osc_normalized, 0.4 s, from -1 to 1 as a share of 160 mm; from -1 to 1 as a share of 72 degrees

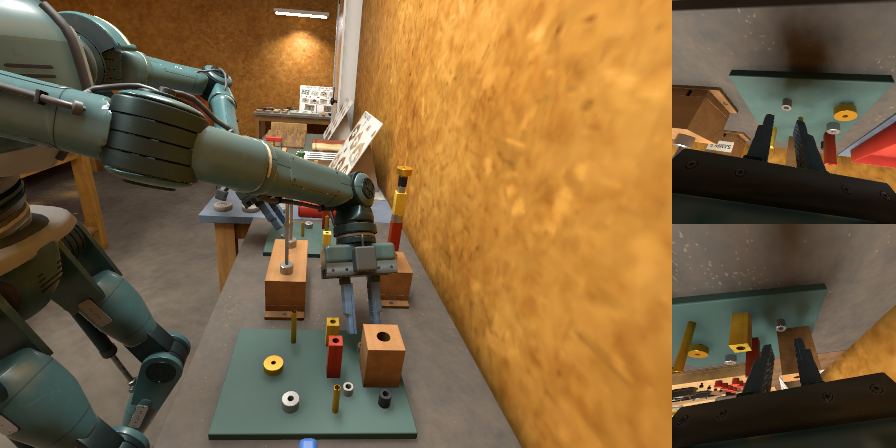R 596 -183 860, 10 -60 -80, 99 17 0, 27. L 437 194 859, 58 -17 -79, 27 96 0, 26. Base. Camera 507 -587 1203, 8 91 -40, 100 -6 7

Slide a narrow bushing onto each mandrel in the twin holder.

[0.008, 0.007, -0.149, -0.024, -0.005, 0.006, 0.51, 0.042, -0.009, -0.142, 0.008, 0.006, 0.000, 0.52, 0.000, 0.000, 0.000]
